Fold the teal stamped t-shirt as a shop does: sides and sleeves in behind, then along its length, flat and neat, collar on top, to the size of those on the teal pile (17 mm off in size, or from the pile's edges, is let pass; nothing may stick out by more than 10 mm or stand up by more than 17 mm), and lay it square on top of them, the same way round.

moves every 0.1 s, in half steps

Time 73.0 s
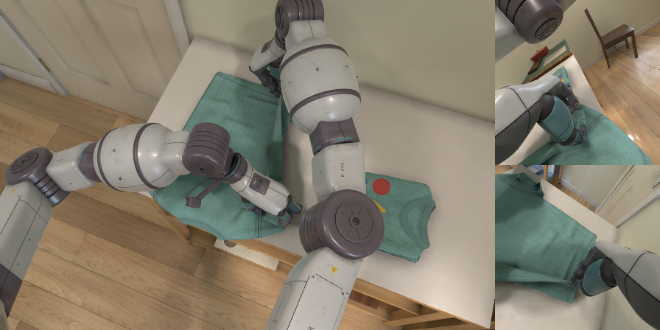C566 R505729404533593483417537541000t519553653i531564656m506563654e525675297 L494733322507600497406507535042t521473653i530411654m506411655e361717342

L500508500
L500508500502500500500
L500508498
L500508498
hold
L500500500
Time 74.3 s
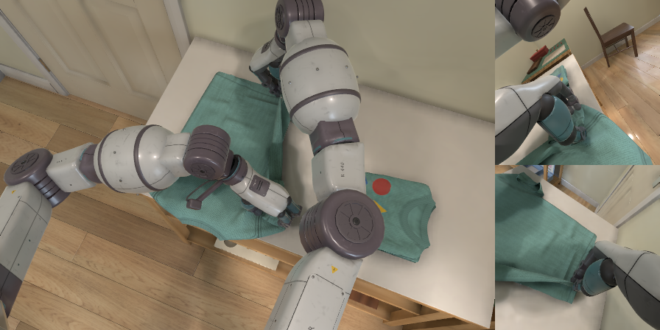C566 R505729404533593483417537541000t519553653i531564656m506563654e525675297 L494734322507600498406507535039t521472653i530412654m506412655e361718342

L493502503m500505500
L494502501t500496500i500504500m500505500
L496500501t500496500i500504500m500505500
L496500501i500504500m500505500
L493502503t500496500i500504500m500505500
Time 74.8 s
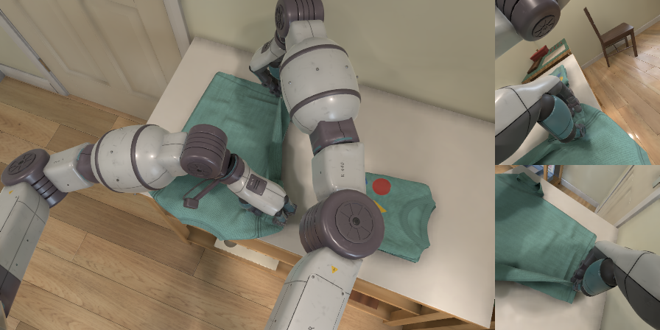C566 R505729404533593483417537541000t519553653i531564656m506563654e525675297 L493734323507600498406507535026t521466653i530418654m506420655e360717341

L493502503t500496500i500504500m500505500
L496500501t500496500i500504500m500505500
L496500501t500496500i500504500m500505500
L493502503t500496500i500504500m500506500
L493502503t500496500i500504500m500506500
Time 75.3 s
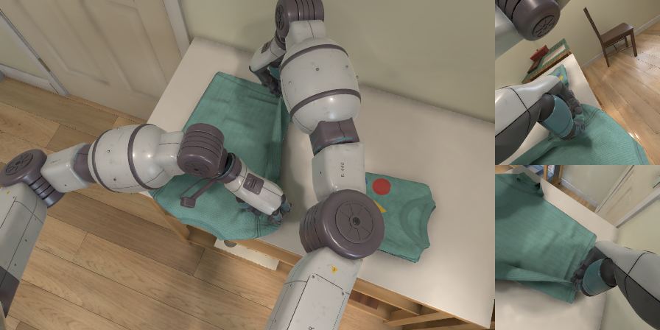C566 R505729404533593483417537541000t519553653i531564656m506563654e525675297 L491734323507600498407507535013t521460653i530424654m506428655e358717341

L494502501t500496500i500504500m500506500
L494502501t500496500i500505500m500506499
L495500503t500496500i500505500m500506499
L495500503t500496500i500505500m500506500
L493502503t500496500i500505500m500505500
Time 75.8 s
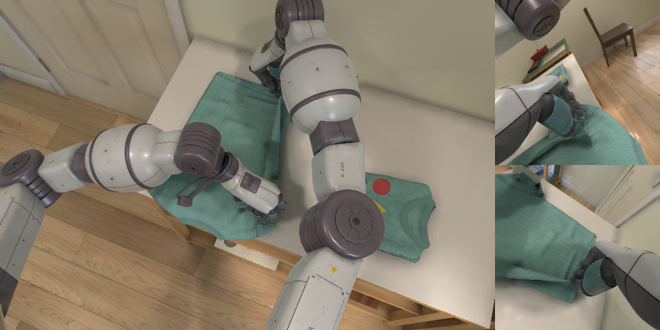C566 R505729404533593483417537541000t519553653i531564656m506563654e524675297 L490734324507600498407507535002t522455653i530431655m506435655e356717341

Lt500495500i500505500m500505500
Lt500495500i500506500
L500502500t500494499i500506499
Lt500493499i500506499
Lt500491497i499507498m501504498
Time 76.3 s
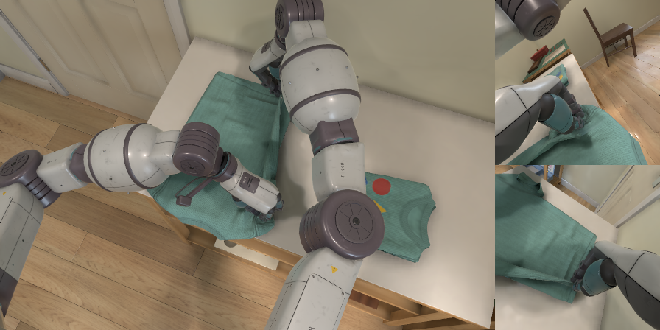C566 R505729404533593483417537541000t519553653i531564656m506563654e525675297 L489734324507600498407507535000t522453654i530434656m505437656e356717341

Lt502478492i499515494m501508496
Lt504466485i498523489m501512493
Lt504462483i498525488m501513493
hold
hold
Lt504464484
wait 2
L500496500
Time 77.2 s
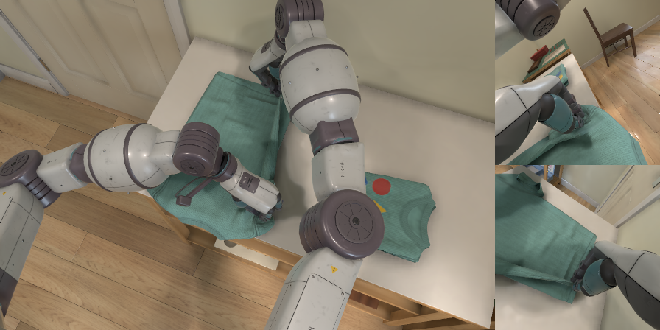C566 R505729404533593483417537541000t519553653i531564656m506563654e525675297 L489734324507600498407507535000t522452654i531435655m505440654e356717341

L498490500
L498484500
L500478502
L500476502
L500478500498500502500
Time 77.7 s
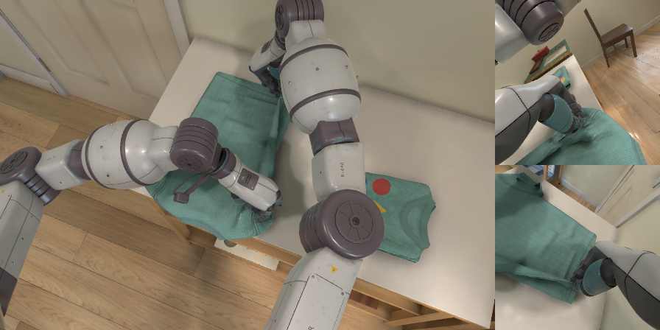C566 R505729404533593483417537541000t519553653i531564656m506563654e525675297 L489730324507600498406507535000t522451654i531435655m505440654e356715342

L500480500
L500484500
hold
hold
hold
hold
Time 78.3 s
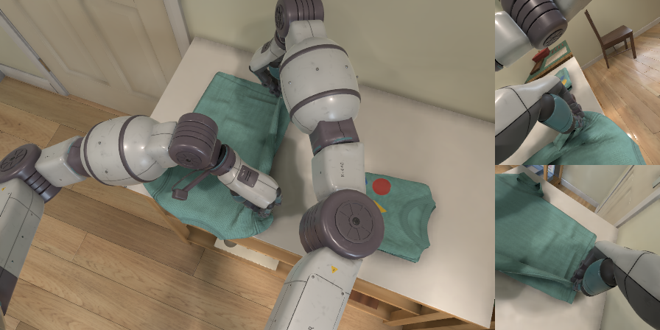C566 R505729404533593483417537541000t519553653i531564656m506563654e524675297 L489726324506600497406507535000t522451654i531435655m505440654e357714343

L500496502
L500492502
L500488500
L500486500500502498500
L500482500
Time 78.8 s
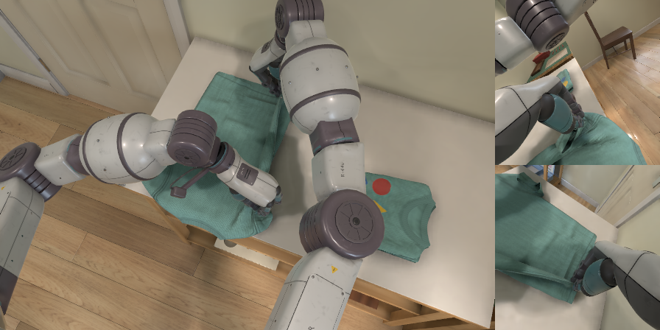C566 R505729404533593483417537541000t519553653i531564656m506563654e525675297 L489724324507600497407507535000t522451654i531435655m505440654e358713343

L498478500
L500472502500502498500
L500470502
L500468502498502498500
L498468502
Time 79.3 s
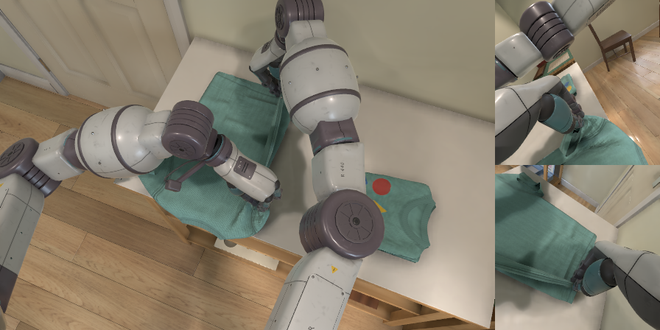C566 R505729404533593483417537541000t519553653i531564655m506563654e525675297 L489716325508600497407509537000t522451654i531435655m505440654e359710345

L497468504498502498500
L497468504
L495470505498502498500
L491470507499504496500e491484505
L482472511499504496500
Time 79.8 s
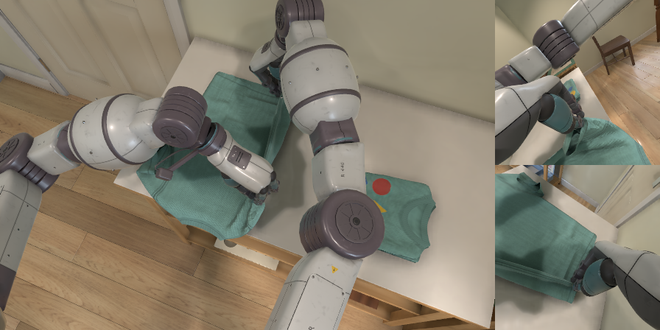C566 R505729404533593483417537541000t519553653i531564656m506563654e524675297 L487707326511599495409512539000t522451654i531435655m505440654e358707346

L473474516499504496500
L469482518497504493500
L469490520497502493500
L469500518497502495500
L467504517497502495500
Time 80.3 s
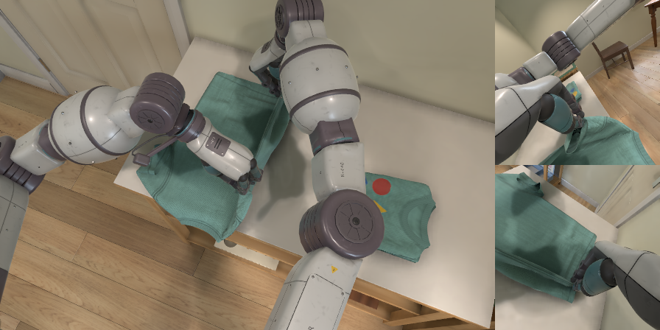C566 R505729404533593483417537541000t519553653i531564656m506563654e524675297 L479704331516598493411518541000t522451654i531435655m505440654e350707345

L467508517497500495500
L467512517499500496500
L467516517499500496500
L467518517497500495500
L467518517497500495500
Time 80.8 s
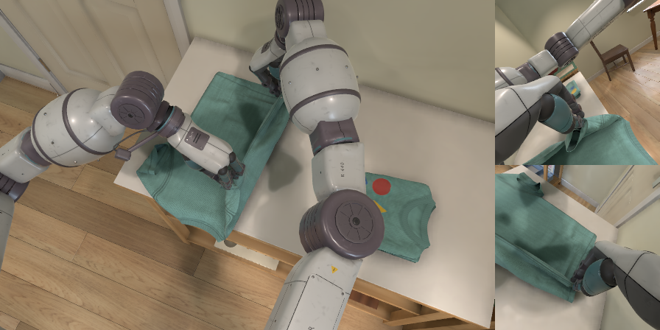C566 R505729404533593483417537541000t519553653i531564656m506563654e524675297 L470708335521597490412523540000t522451654i531435655m505440654e339710340

L469518518497500495500
L471518516497500493500
L474520514e460506484
L474522512499500496500
L476524513499500496500
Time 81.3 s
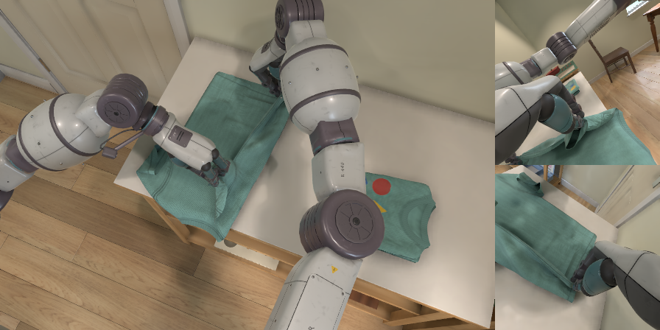C566 R505729404533593483417537541000t519553653i531564656m506563654e525675297 L462713339526596489413528540000t522451654i531435655m505440654e328713335

L478526513497500495500
L478526513497500495500
L480526509
L483524508498500498500
L487522506499500496500
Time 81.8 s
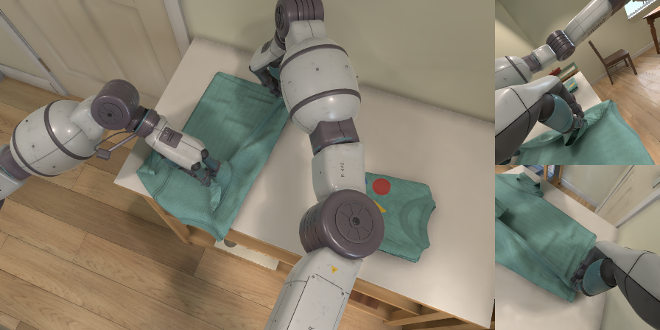C566 R505729404533593483417537541000t519553653i531564656m506563654e525675297 L457720341529595486414532539000t522451654i531435655m505440654e321716330

L489520506
L491516505
L493512503500500498500
L496510501
L496506501
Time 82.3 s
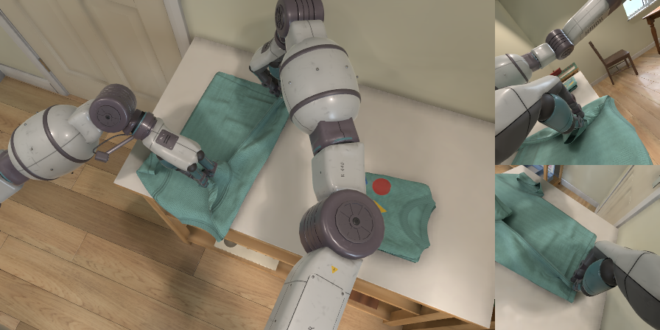C566 R505729404533593483417537541000t519553653i531564656m506563654e525675297 L455724342531594486415534539000t522451654i531435655m505440654e318718327

L498502502
hold
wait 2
L502498498
R502498498 L507494497
R505496497502500502500 L511488496500500502500
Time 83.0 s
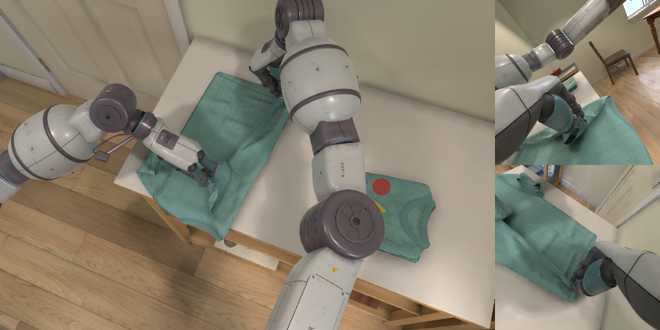C566 R505729404533593483417537541000t519553653i531564656m506563654e525675297 L456723342531594486414534539000t522451654i531435655m505440654e319718328

R509494497 L513486494
R509492497502500502500 L516482490502500502500
R509490497502500502500 L520478489501500504500
R511490494501500504500 L524474487501500504500
R513490494501500504500 L528472486501500504500
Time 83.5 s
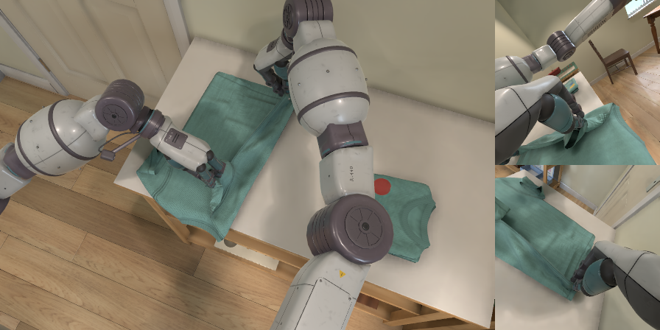C566 R507727403530594485416534542000t519553653i531564655m506563654e528675295 L461717339528595487413531539000t522451654i531435655m505440654e324716332

R515490494501500504500 L531472484503500505500
R515490494503500505500 L533476485503500507500e535480525
R513494492503500505500 L533482483501500506500
R515496492501500504500 L533486485501500504500
R515498494501500504500 L535492483503500505500
